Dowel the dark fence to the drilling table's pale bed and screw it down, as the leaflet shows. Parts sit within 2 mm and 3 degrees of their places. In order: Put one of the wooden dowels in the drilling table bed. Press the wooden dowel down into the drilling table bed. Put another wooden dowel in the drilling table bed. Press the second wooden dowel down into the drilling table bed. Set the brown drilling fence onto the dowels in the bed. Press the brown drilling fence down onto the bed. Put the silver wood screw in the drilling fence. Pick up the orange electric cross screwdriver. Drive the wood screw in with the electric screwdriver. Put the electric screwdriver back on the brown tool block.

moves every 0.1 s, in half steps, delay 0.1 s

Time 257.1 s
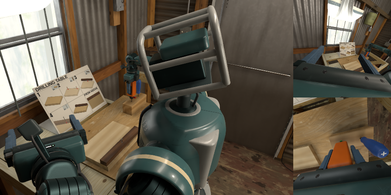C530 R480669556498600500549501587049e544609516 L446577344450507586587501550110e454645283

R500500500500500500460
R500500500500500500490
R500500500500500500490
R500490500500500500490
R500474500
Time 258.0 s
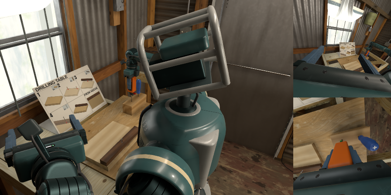C530 R480660556498600500549501587042e545608516 L446577344450507586587501550110e454645283

R499432481
R501442446
R504458415
R502470394
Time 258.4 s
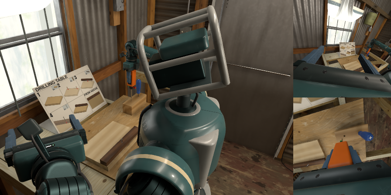C530 R480647549498600500549501587042e546606516 L446577344450507586587501550110e454645283

R499478387
R495482382497500499500
R494486380
R492490379
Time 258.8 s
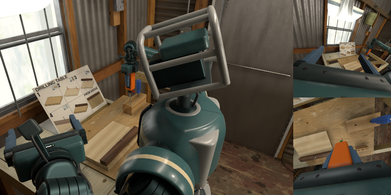C530 R479643526498600500549500587042e552607515 L446577344450507586587501550110e454645283

R492492381499500498500
R491492381e478486500
R488494380e468480502
R488496380
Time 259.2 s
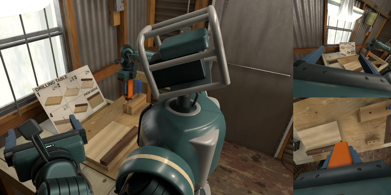C530 R477641502499600501549500587042e550606515 L446577344450507586587501550110e454644283

R490500380
R490502380497500499500
R489506382
R490514386
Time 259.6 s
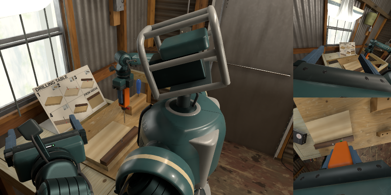C530 R475642478499600501549500587042e541602516 L446577344450507586587501550110e454645283

R494520408
R498528439
R500526466e476496494
hold
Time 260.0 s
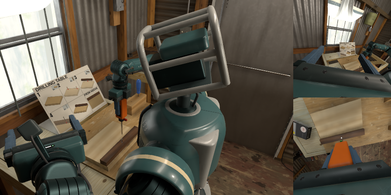C530 R474646461500600500549500587042e528600514 L446577344450507586587501550110e454645283

hold
hold
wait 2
R496504501500500496500
R491512504500500494500
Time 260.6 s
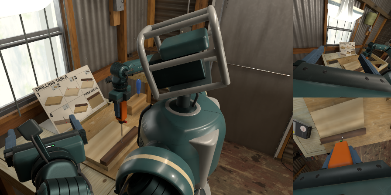C530 R474647460500600500549500587042e527600514 L446577344450507586587501550110e454645283

R493514503
R496510501
R502508499
R502510499
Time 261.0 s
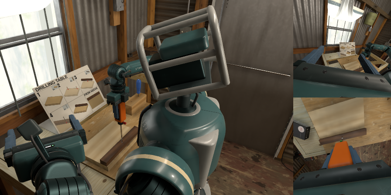C530 R473650461503600500549499587042e525600514 L445577344450507586587501550110e454645283

R500514500
R500514500
hold
R503510501
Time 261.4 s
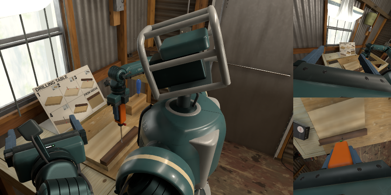C530 R473652461502600500549499587042e525601514 L446577344450507586587501550110e454645283

hold
hold
R500498500
R500486500
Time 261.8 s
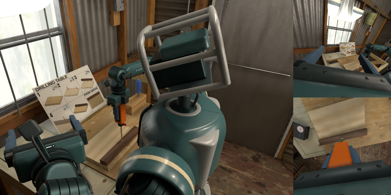C530 R473652461502600500549499587042e525601514 L446577344450507586587501550110e454645283

R500476500
R500476500
R500484500
hold
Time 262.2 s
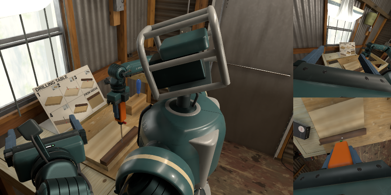C530 R473649461502600500549499587042e525600514 L446577344450507586587501550110e454645283

hold
R500498500
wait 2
R504504499501500502500
R507508497500500506500
R507512497
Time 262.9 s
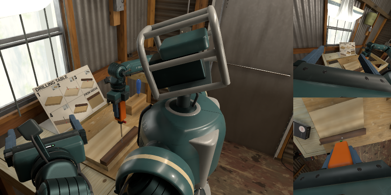C530 R473649461502600500549499587042e525600514 L446577344450507586587501550110e454645283

R502512499
R500512500
R500512500
R500508500
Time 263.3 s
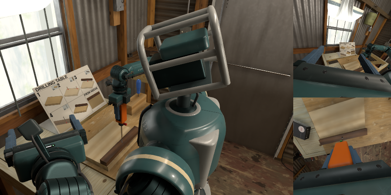C530 R474651461500600500549500587042e527602514 L446577344450507586587501550110e454645283

hold
hold
hold
R502514499
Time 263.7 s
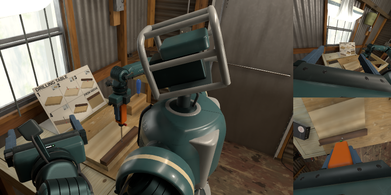C530 R474652461499600500549500587042e527602514 L446577344450507586587501550110e454645283

R502522499
R502524499
hold
R501524502
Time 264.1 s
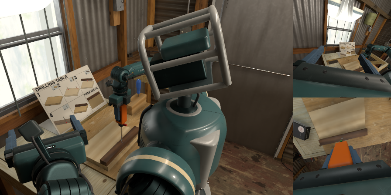C530 R474652460499600501549500587042e527602514 L446577343450507586587501550110e454645284

R501526502
hold
hold
hold
